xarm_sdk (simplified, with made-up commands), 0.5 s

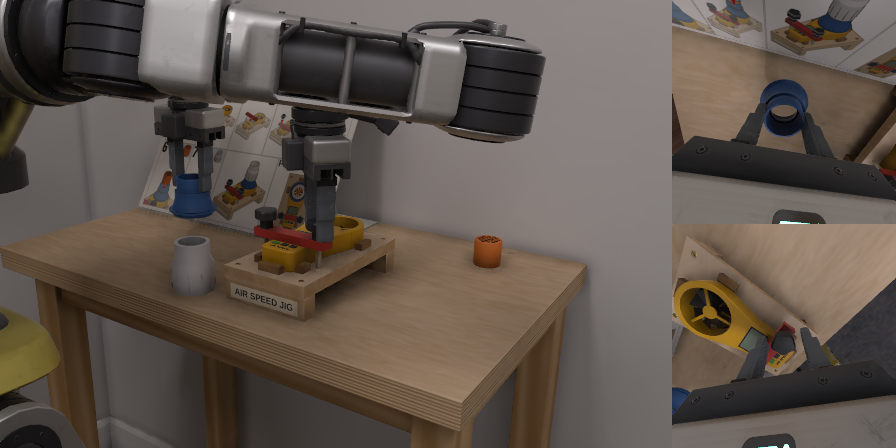R 353 -202 106, 0 0 -100, -64 -77 0, 46. L 447 115 100, 0 0 -100, 0 -100 0, 49. Base. Camera -337 -677 369, 80 52 -30, 55 -84 1
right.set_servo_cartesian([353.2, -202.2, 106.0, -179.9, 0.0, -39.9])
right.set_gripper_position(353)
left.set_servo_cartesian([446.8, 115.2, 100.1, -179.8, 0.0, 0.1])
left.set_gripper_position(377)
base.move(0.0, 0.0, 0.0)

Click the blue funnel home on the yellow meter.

right.set_servo_cartesian([353.2, -186.7, 138.0, -179.9, 0.0, -30.7])
left.set_servo_cartesian([447.0, 115.2, 100.4, -179.8, 0.1, 0.1])
left.set_gripper_position(300)
